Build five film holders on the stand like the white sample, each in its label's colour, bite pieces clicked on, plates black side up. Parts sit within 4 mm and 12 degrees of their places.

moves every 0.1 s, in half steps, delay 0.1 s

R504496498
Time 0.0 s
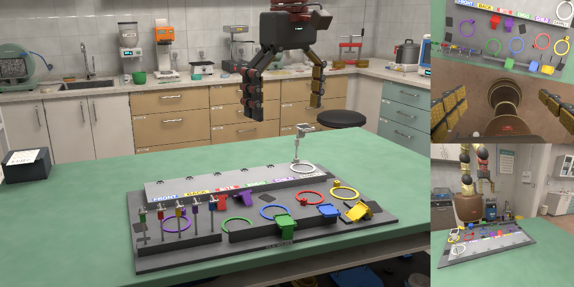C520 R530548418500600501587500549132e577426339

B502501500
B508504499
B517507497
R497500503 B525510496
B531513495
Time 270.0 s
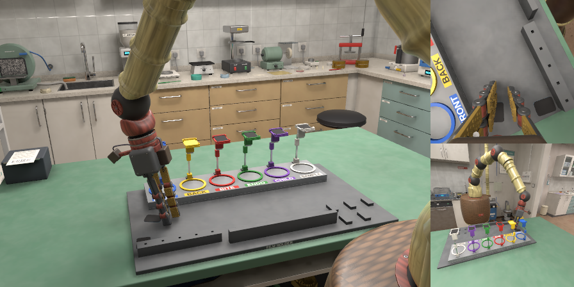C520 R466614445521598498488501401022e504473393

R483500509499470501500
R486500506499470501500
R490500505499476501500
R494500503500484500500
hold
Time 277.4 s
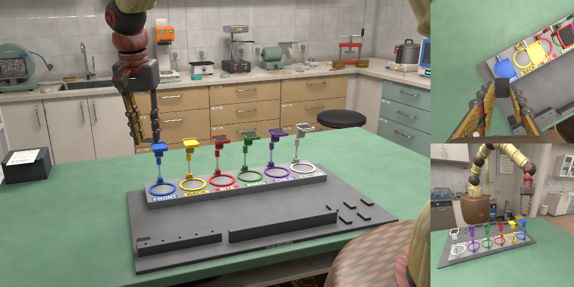C520 R456570466501599517600500492030e517450386

R528502529494442500500
R522516523496452499500
R515524514499470499500
R507520504500488500500
R504510498
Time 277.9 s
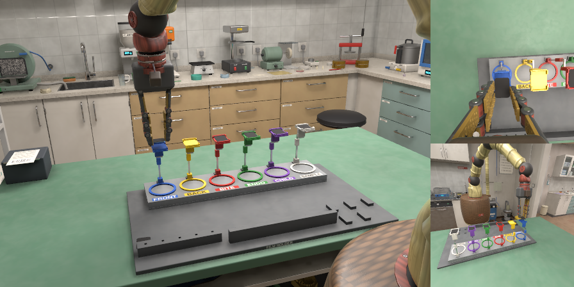C520 R460573472497599513597500526030e520452390

R504500496500500500500
R504496498
hold
hold
hold
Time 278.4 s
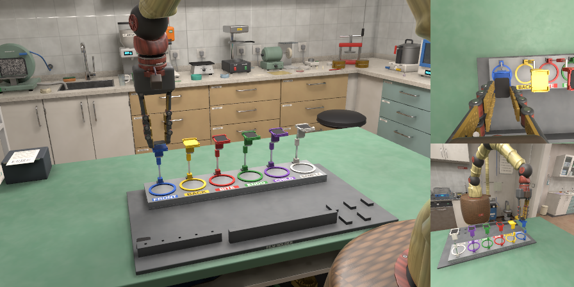C520 R460574471497599513597500526030e520453391

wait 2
R504500498
R504504498
R503506500
R503504503
R500502506
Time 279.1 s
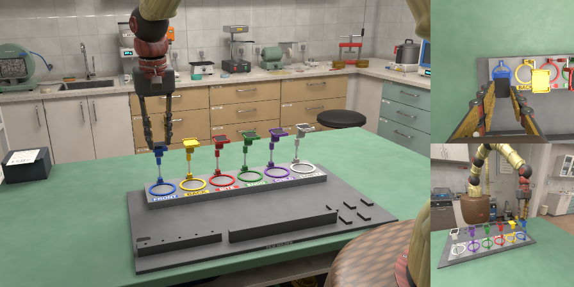C520 R460576472497599513597500526030e519454392

R500498508
R500496508
R502494507
hold
hold
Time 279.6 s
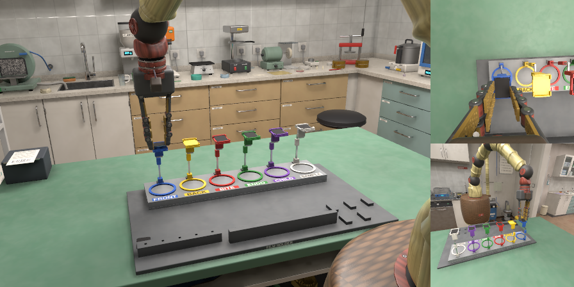C520 R460576474497599513597500526030e519455393

hold
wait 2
R503496500499498501510
R503496500499498501508
hold
hold
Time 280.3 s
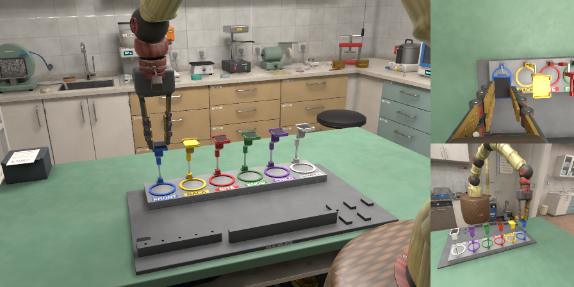C520 R460576474496599513596500527030e519455393

hold
hold
hold
hold
R504490498501500501505
R503476497
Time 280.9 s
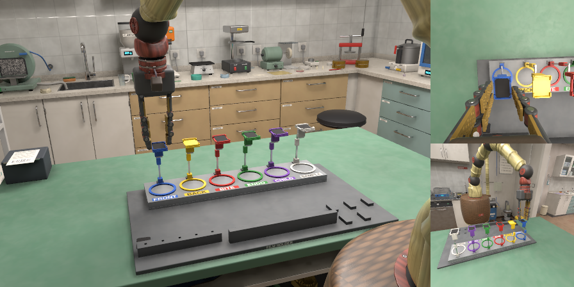C520 R460576474496599513596500527038e519455393

R500470486501490501484
R493478463501470499500
R488496445503454500500
R484512435501446501500
R483526433501442501500
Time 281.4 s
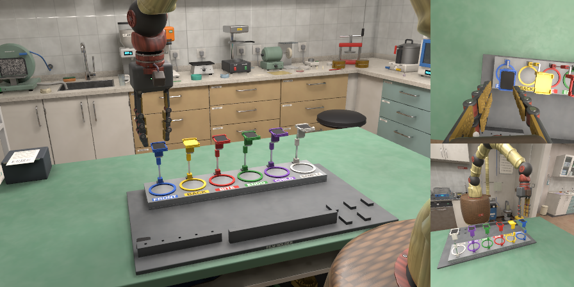C520 R458572468494599513590500543042e520450388

R483534433503440503500
R483536433503440503500
R483538433502440504500
R485542431500440503500
R485548431500440503500
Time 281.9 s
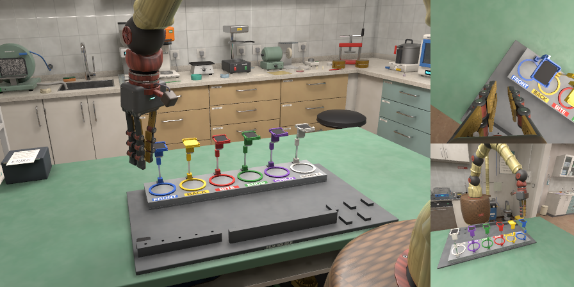C520 R453583449485598510552499585022e519449382

R483554430500440503500
R482558431502442504500
R485566431499442504500
R485572434499444504500
R490574447499452504500
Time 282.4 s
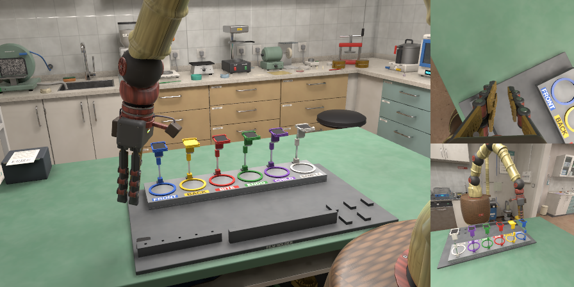C520 R448598432480598501504499600022e513455382

R492568462500466503500
R498552479500480503500
R501534490
R504514498
R504504498
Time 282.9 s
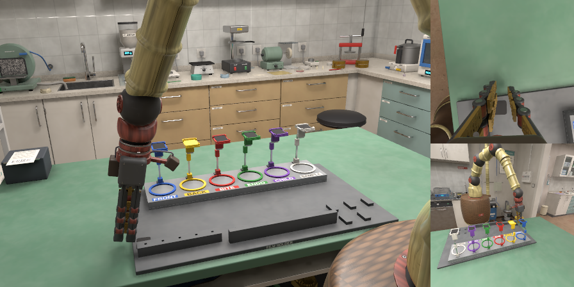C520 R446613425479598497482499598022e509463384

hold
hold
hold
hold
R503500500
R503502500500502500500
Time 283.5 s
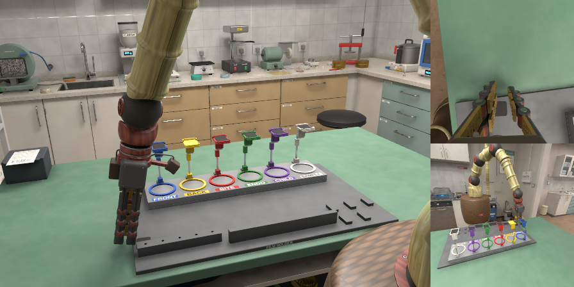C520 R446613425479598497482499598022e509463384

R503504500
R503502500
R507500498500496500500
R510500498500492500500
R515500495500478500500
